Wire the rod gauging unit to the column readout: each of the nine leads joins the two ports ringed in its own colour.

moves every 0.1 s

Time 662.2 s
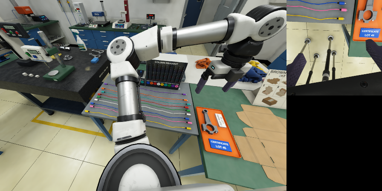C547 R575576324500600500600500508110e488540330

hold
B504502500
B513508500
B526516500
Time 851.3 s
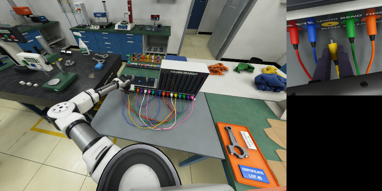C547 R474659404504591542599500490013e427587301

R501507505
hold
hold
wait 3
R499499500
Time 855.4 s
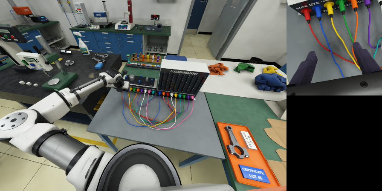C547 R468633382508591541598500481072e417571282

R494481465e491488466
R495484472
R496489481
R498493488
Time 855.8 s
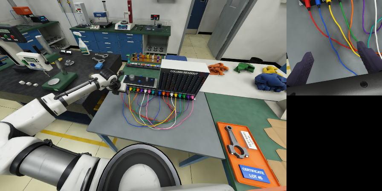C547 R466626371508591542598500481080e414567270

R499497494
hold
hold
hold
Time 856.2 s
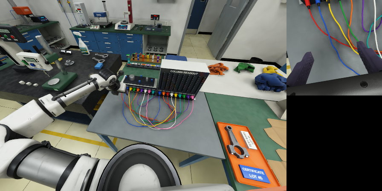C547 R466626370508591541598500481080e414567268

hold
hold
hold
hold
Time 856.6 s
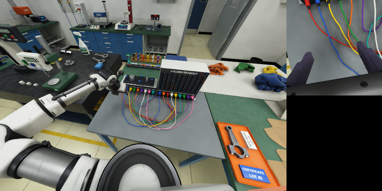C547 R466626370508591541598500481080e414567268

hold
hold
hold
hold
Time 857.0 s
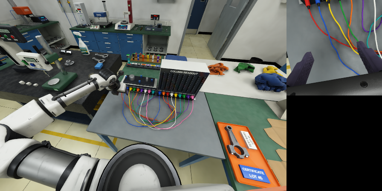C547 R466626370508591541598500481080e414567268

done
